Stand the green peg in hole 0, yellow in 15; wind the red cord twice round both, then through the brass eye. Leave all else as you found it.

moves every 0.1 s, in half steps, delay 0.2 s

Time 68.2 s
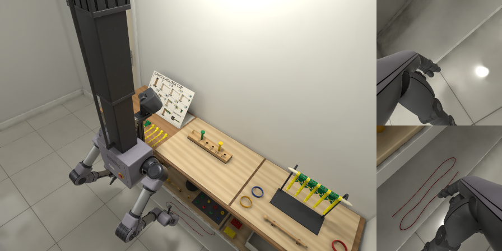C543 R503918443472571564586549484071t515488623i526605625m505543575r489540566l473537559e445824373 L383935519471592474438461432096t515512623i526395624m505394625r484394622l460398603e350833460

R500542500e500542500 L500542500e500542500
R500542500e500542500 L500542500e500542500
R500542500e500542500 L500542500e500542500
R500542500e500542500 L500542500e500542500
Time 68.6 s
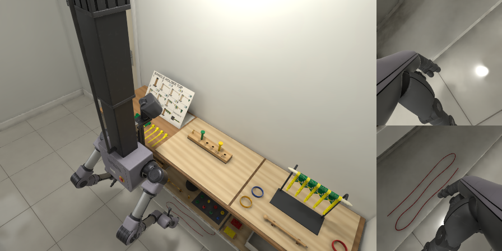C543 R503926443472571565586549484071t515488623i526605625m505543575r489540566l473537559e445833373 L383943519471592474438461432096t515512623i526395624m505394625r484394622l460398603e350841460

R500540500e500540500 L500540500e500542500
R500538500e499540497 L500538500e498540499
R500532500e499536496 L500532500e495538496
R500522500e499526496 L500522500e496528499
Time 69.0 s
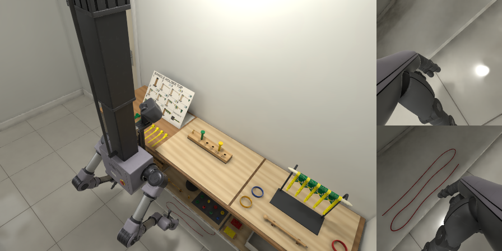C543 R503935443472571565586549484071t515488623i526605625m505543575r489540566l473537559e445841373 L383952519471592474438461432096t515512623i526395624m505394625r484394622l460398603e350850460

hold
R500502500
L500502500
hold
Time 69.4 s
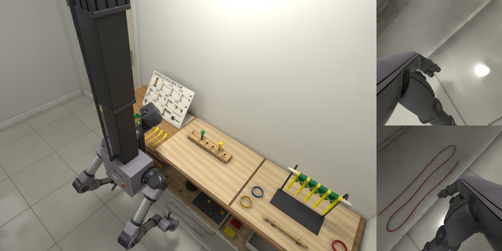C543 R503938443472571565586549484071t515488623i526605625m505543575r489540566l473537559e445845373 L383955519471592474438461432096t515512623i526395624m505394625r484394622l460398603e349853460

L500502500
hold
B500504500
B499514500
B498528499
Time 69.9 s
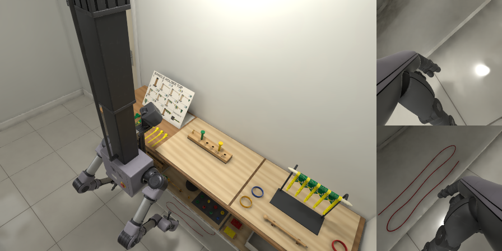C543 R503938443472571564586549484071t515488623i526605625m505543575r489540566l473537559e444845373 L383956519471592474438461432096t515512623i526395624m505394625r484394622l460398603e349853460

B498542499
B497553498
B497561498
B496564498
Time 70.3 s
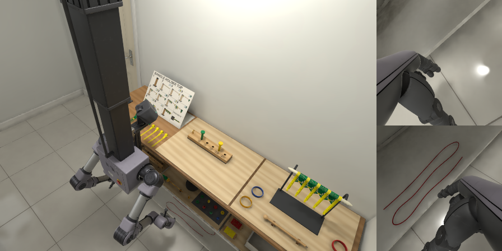C543 R491938451472571565586549484071t515488623i526605625m505543575r489540566l473537559e432845382 L371956528471592474438461432096t515512623i526395624m505394625r484394622l460398603e337853469

B497563498
B497559498
R506500496 B497552499
B497541499
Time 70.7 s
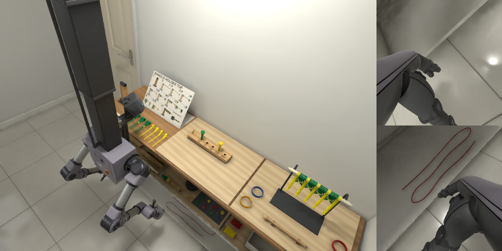C543 R469939467472571565586549483071t515488623i526605625m505543575r489540566l473537559e410845398 L350955545471592474438461432096t515512623i526395624m505394625r484394622l460398603e316853486

B498528499
B500513499
hold
R514498490501500498500
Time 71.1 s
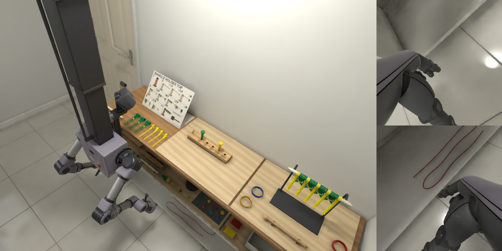C543 R458939476472571565585549483071t515488623i526605625m505543575r489540566l473537559e401845405 L338955554470592474437461432096t515512623i526395624m505394625r484394622l460398603e306853493

hold
hold
hold
hold
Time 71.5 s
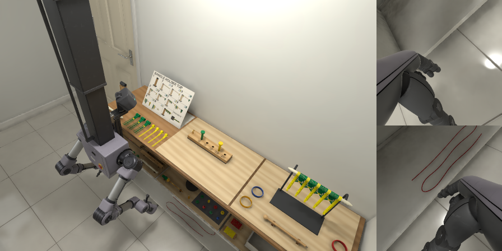C543 R460939474473571565586548483071t515488623i526605625m505543575r489540566l473537559e400845405 L341956552471592474437461433096t515512623i526395624m505394625r484394622l460398603e306853493

hold
hold
hold
R499500502
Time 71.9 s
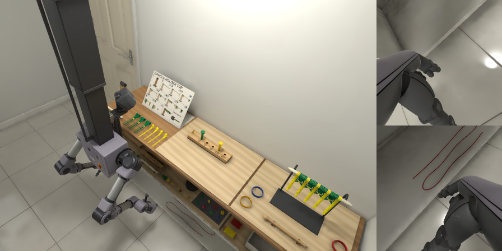C543 R460939474473571565586549483071t515488623i526605625m505543575r489540566l473537559e400845405 L340956552471592474437461433096t515512623i526395624m505394625r484394622l460398603e306853494

R497502501500498500500t500501500i500499500
R503504503497494497500
R511508504496486492500t500503501i500498501
R521514507494476487500i500497501
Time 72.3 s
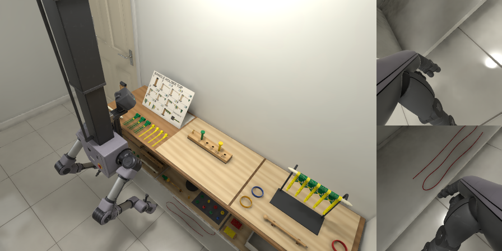C543 R459939475472571564586548484069t515489623i526604625m505543575r489540566l473537559e401845405 L340956552471592474437461433096t515512623i526395624m505394625r484394622l460398603e306853494

R525522509490466481500t499506501i499494501
R530526512487458476500t500506501i500496501m500500499
R531528513486456474500t500509502i500493502m500500497r500500498l500500498
R533530514485454471500t500502500i500499500m500501500r500500501l500501500
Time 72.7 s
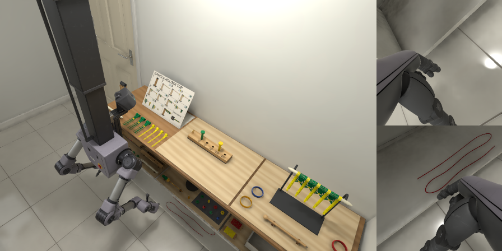C543 R464943476468579553593536502061t515495624i525598626m505543575r489540566l473537559e406850406 L340956552471592474437461433096t515512623i526395624m505394625r484394622l460398603e306853494

R531530513485454471500t500503499i500496499m500500501l500500501
R531528513484454473500t500501499i500495498l500500501
R533530514484454473500t500504499i500492496
R531530513485454471500t500506498i500492494
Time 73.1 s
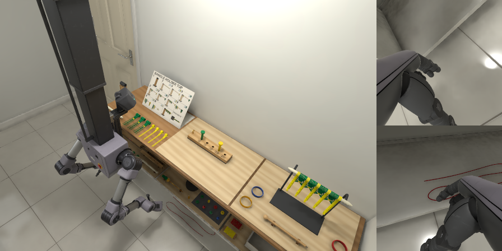C543 R471950478471590533593519530054t515499624i525593626m505543574r489540566l473538560e412857410 L340956552471592474437461433096t515512623i526395624m505394625r484394622l460398603e306853494

R531530515485454471500t500508494i500495496
R529530514483456471500t500507493i500495493
R531532515483456471500t500507491i500495493
R532532518484458473500t500504493i500496493
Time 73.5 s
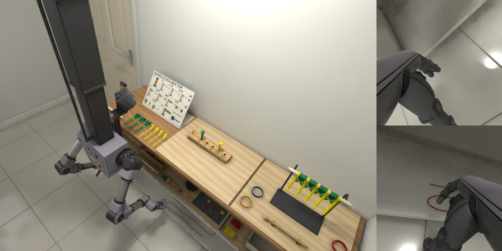C543 R478956480482597515581506558041t516508619i524585620m505543575r489540567l473538559e416863415 L340956552471592474437461433096t515512623i526395624m505394625r484394622l460398603e306853494

R537532521485464476500t500506491i500496493
R547532529488472481500i500495495
R556534539492482487500t500506496i500495497
R564534546496492492500t500505499i500495499
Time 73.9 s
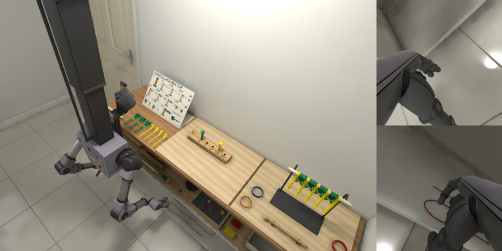C543 R486963484497600502564501577031t516515609i524578610m505543575r489540567l473537559e421870422 L340956552471592474437461433096t515512623i526395624m505394625r484394622l460398603e306853494

R571536552499496497500t500507500i500495500
R574536556t500506500i500495500
R572534555i500495500
R564530548i500495500
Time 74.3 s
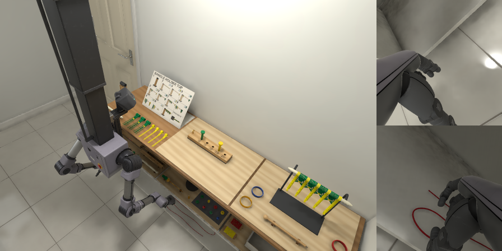C543 R500971494500600500561500579021t516521608i523572610m505543575r489540567l473538559e432878435 L340956552471592474437461432096t515512623i526395624m505394625r484394622l460398603e306853494

R550524539t500501500i500495500
R534518525t500501500i500496500
R520510515t500502500
R509504505t500503500
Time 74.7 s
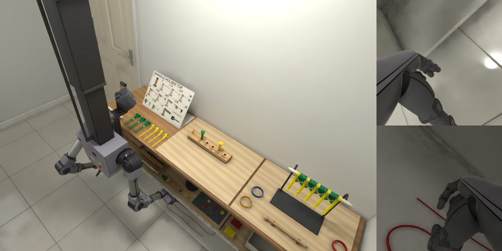C543 R511976503500600500561500579015t516524608i523566610m505543575r489540567l473538559e442882446 L340956553471592474437461432096t515512623i526395624m505394625r484394622l460398603e306853494

Rt499500500
Rt500501499i500497499m500500499r500500499
Rt500501500i500500501
R499502502t500501500i500499500
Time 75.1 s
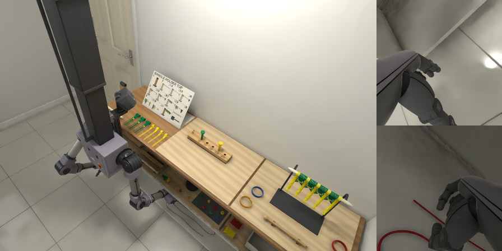C543 R512977503500600500561500579013t515526608i522564609m505543575r489540566l473537559e443882448 L340956552471592474437461433096t515512623i526395624m505394625r484394622l460398603e306853494

R502506507t500502500i500501500
R504512514i500501500m500500501
R505520523t500501500
R506524525
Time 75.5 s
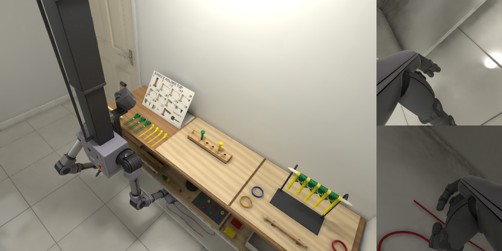C543 R512978505500600500561500579011t516528608i522564609m505543574r489540566l473538559e444882450 L340956552471592474437461433096t515512623i526395624m505394625r484394622l460398603e306853494

R503524520
R502522511500498500500
R501520504
R500518500
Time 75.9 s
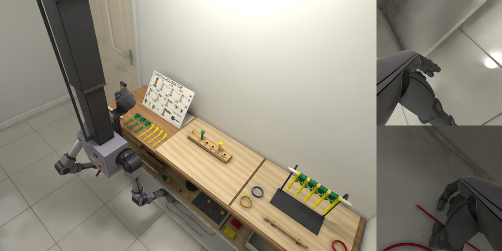C543 R513983509500600500560500580011t516528608i522565610m505543575r489540566l473538559e447883456 L340956553471592474437461432096t515512623i526395624m505394625r484394622l460398603e306853494

R500512500
R502506501
R500504500
hold
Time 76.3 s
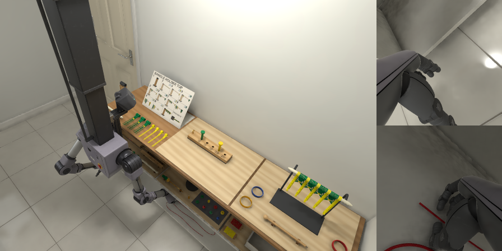C543 R513985509500600500560500580011t516528608i522564609m505543575r489540566l473538559e448883458 L340956552471592474437461433096t515512623i526395624m505394625r484394622l460398603e306853494

Rt500501501i500500501
Rt500504501i500496501
hold
Rt500504500i500495500
Rt500503500i500495500
Ri500495500
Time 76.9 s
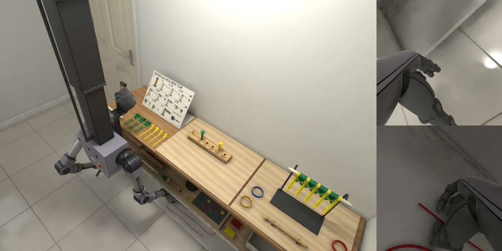C543 R514985509500600500560500580006t516531608i522561610m505543575r489540566l473538559e449883458 L340956552471592474437461433096t515512623i526395624m505394625r484394622l460398603e306853494

Rt500502500i500496500
Rt500503500i500496500
Ri500496500
Rt500503501i500496501
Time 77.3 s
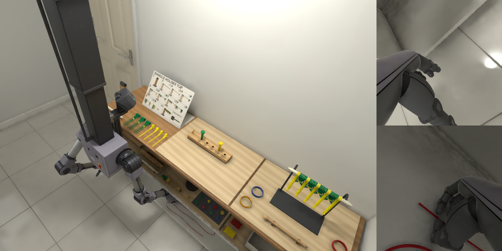C543 R514985509500600500560500580001t516534608i522555609m505543575r489540566l473537559e449883458 L340956552471592474437461433096t515512623i526395624m505394625r484394622l460398603e306853494

Rt500503501i500496501
Rt500504501
Rt500504500i500496499
Rt500504500i500496499
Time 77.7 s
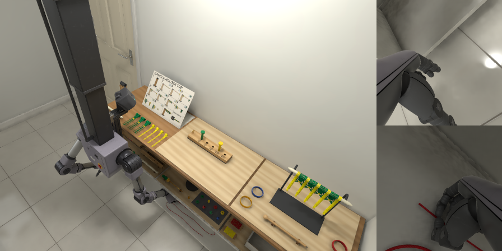C543 R514985509500600500560500580000t516537608i521550609m505543575r489540566l473538559e449883459 L340956552471592474437461433096t515512623i526395624m505394625r484394622l460398603e306853494

hold
Rt500501499i500498498m500500499
Rt500504498i500495497m500500497r500500498l500500498
Rt500505498r500500497
Rm500500497l500500497
Rm500500497r500500497
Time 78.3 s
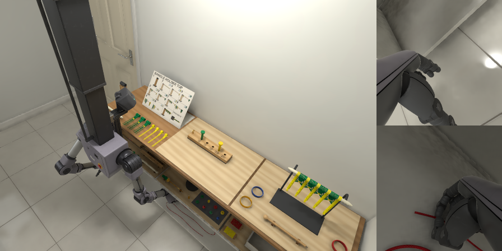C543 R514985509500600500560500580000t516538608i521550610m505543572r489541564l473538558e449883458 L340956552471592474437461433096t515512623i526395624m505394625r484394622l460398603e306853494

Rm500500497r500500497l500500498
Rm500500497l500500498
Rm500500497r500500497l500500498
hold
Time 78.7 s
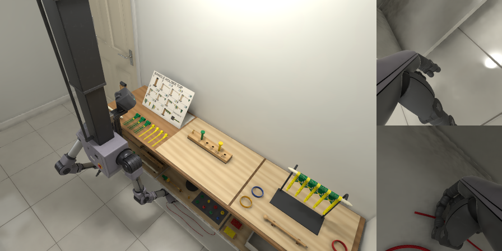C543 R514985509500600500560500580000t516538608i521550610m505543568r489541560l473538555e449883458 L340956552471592474437461433096t515512623i526395624m505394625r484394622l460398603e306853494

Rm500500497r500501498l500501498
R497500497
R495496496500498500500
R494490494500494500500m500501499r500501499l500501499
R492486487500484500500
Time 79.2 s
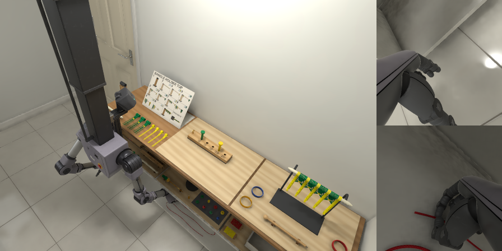C543 R514985509500600500560500580000t516538609i521550610m505543565r488541558l473538553e448883458 L340956552471592474437461433096t515512623i526395624m505394625r484394622l460398603e306854494

R488486479500470500500
R480490467500452500500
R473494461500440500500
R467496455500430500500
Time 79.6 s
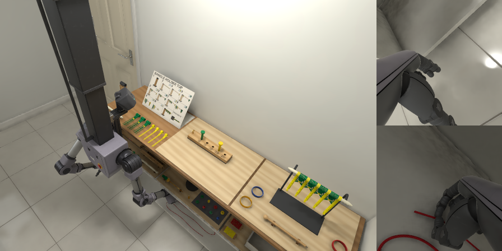C543 R511983506500600500547500588000t516538609i521550610m505544564r488542557l472539552e449882451 L340956552471592474437461433096t515512623i526395624m505394625r484394622l460398603e306853494

R465498454501424503500
R466502452501422503500
R470504453501424503500
R472506452501426503500
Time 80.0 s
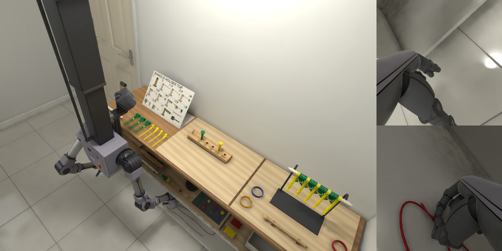C543 R504982497501600500500500600000t516538609i521550610m505544564r488542557l472539552e456879444 L340956552471592474437461433096t515512623i526395624m505394625r484394622l460398603e306853494

R474506455499430502500
R478508460499442502500
R482508468499454502500
R490508481499472502500
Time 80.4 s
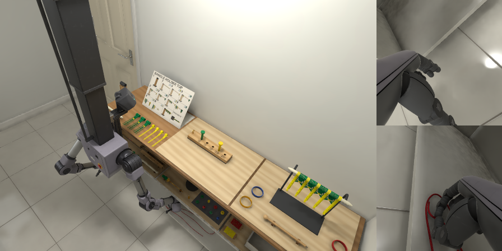C543 R499983487501600500451500587000t516538609i521550610m505544564r488542557l472539552e462878445 L340956552471592474437461433096t515512623i526395624m505394625r484394622l460398603e306853494

R495506490499484502500
hold
hold
R498500499
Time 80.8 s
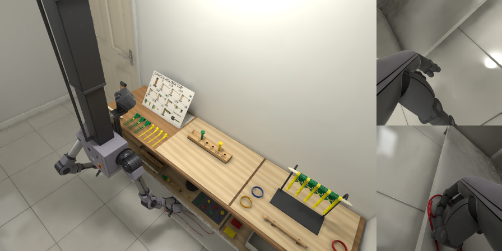C543 R497985484500600501436499577000t516538609i521550610m505544564r488542557l472539552e464878448 L340956552471592474437461433096t515512623i526395624m505394625r484394622l460398603e306853494

hold
hold
hold
hold
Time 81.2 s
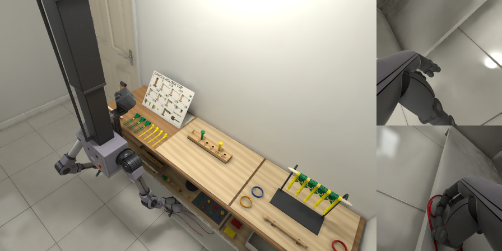C543 R497985484500600500436500577000t516538609i521550610m505544564r488542557l472539552e464878448 L340956552471592474437461433096t515512623i526395624m505394625r484394622l460398603e306853494

R502498501
R502494501
R499488502
R497480503
R488474509
